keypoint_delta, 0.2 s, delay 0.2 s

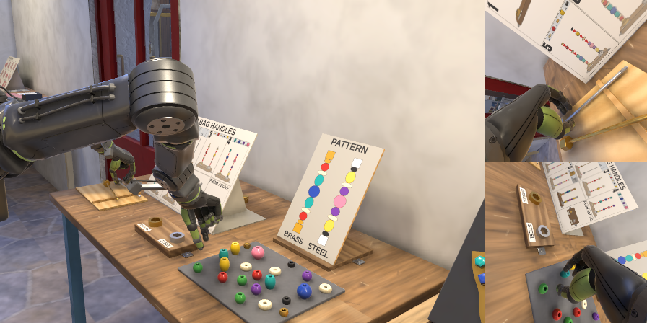R -84 471 990, 22 97 -5, 20 1 98, 16, tips 15 25 124, 15 68 126, 6 43 74, -10 41 66, -22 39 59. L -406 510 1535, -17 96 24, -81 1 -59, 18, tips 15 -30 124, 24 -63 125, 6 -63 125, -10 -40 66, -22 -39 60. Base. Camera 547, 0 27 96, 100 -2 0

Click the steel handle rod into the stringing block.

R500500500t500500500i499501500m500500499r500500500l500500500 L501512500t500501500i500500500m500500500l500500499 B500500500
